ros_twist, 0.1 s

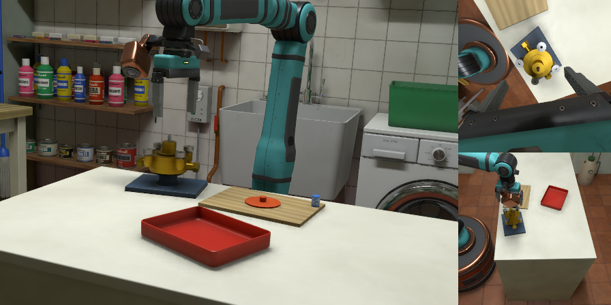R 521 -3 185, 0 0 -100, 100 0 0, 110. Camera 1495 763 351, -83 -52 -21, -54 84 6

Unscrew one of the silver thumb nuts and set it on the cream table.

twist: {linear: {x: 0.006, y: 0.004, z: 0.000}, angular: {x: 0.01, y: 0.00, z: -0.21}}
gripper: {position: 0.110}
